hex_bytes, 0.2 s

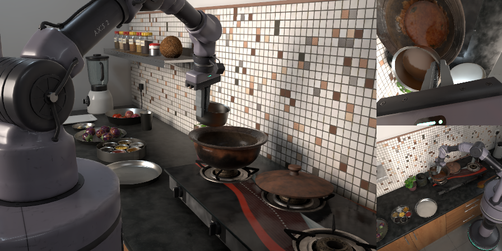R 45 269 1168, -2 97 23, -71 15 -69, 9. Camera 559, 0 26 97, 100 0 0

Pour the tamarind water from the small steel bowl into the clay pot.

800800800800800800FFB
